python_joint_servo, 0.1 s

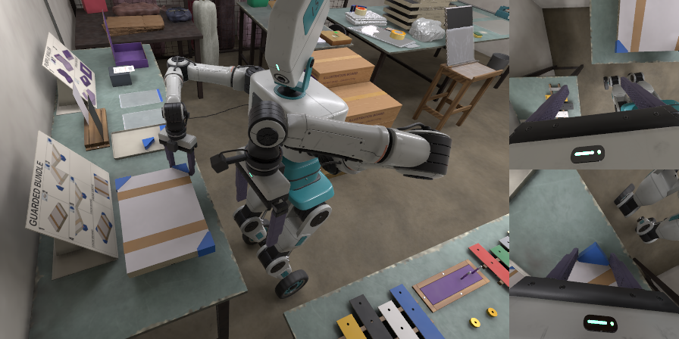R joints 91 43 -91 114 -90 90 33, 406 -161 107, 0 0 -100, -62 78 0, 77. L joints -13 132 36 99 -46 98 -149, 376 325 369, 0 0 -100, 0 -100 0, 128. Torso joints 340. Base. Camera 604 641 904, -40 -59 -70, -87 50 7
right.servo_j([1.581, 0.750, -1.581, 1.992, -1.564, 1.568, 0.571])
right.gripper.move(0.077)
left.servo_j([-0.230, 2.307, 0.631, 1.725, -0.810, 1.710, -2.606])
left.gripper.move(0.128)
torso.move(0.340)
base.move(0.000, 0.000, 0.000)

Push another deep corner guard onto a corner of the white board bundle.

right.servo_j([1.580, 0.739, -1.580, 1.975, -1.567, 1.567, 0.565])
right.gripper.move(0.067)
left.servo_j([-0.231, 2.307, 0.631, 1.723, -0.810, 1.710, -2.607])
